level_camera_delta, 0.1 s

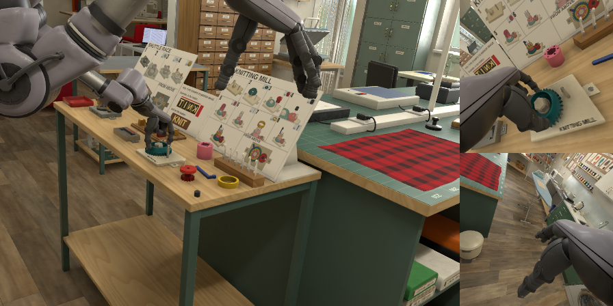R 58 107 596, 1 100 0, 99 -1 11, 96, tips 15 -12 123, 26 105 124, 5 106 125, -16 106 122, -40 102 103. L -185 456 1313, -1 100 0, -68 -1 -73, 38, tips 15 -10 125, 24 -81 126, 5 -45 62, -12 -43 56, -28 -40 50. Base. Camera 496, 3 33 94, 100 -9 0

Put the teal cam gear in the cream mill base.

R500500500t500500500i500500500r500500500 L500497500500500500501t500500500i500500500m500500500r500500500l500500500 B500500500
